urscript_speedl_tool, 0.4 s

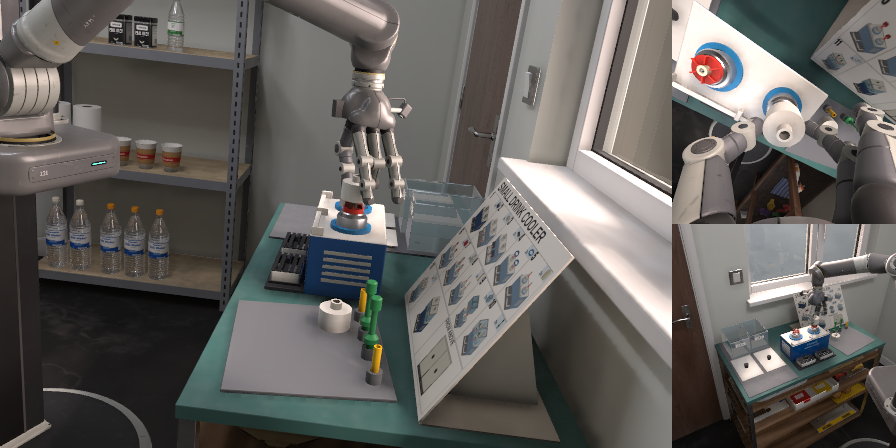R 72 287 1170, 1 100 -2, 45 -3 -89, 51, tips 0 -39 176, 30 98 175, 0 36 178, -30 98 176. Base. Camera 507, 3 31 95, 99 -11 0

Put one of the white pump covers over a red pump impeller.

speedl(in_tool([-0.001, -0.003, 0.008, 0.00, 0.00, 0.00]), a=5)
rq_move(194)
set_thumb([0.000, 0.000, 0.000])
set_index([0.000, 0.000, 0.000])
set_middle([0.000, 0.000, 0.000])
set_ring([0.000, 0.000, 0.000])
set_base([0.000, 0.000, 0.000])
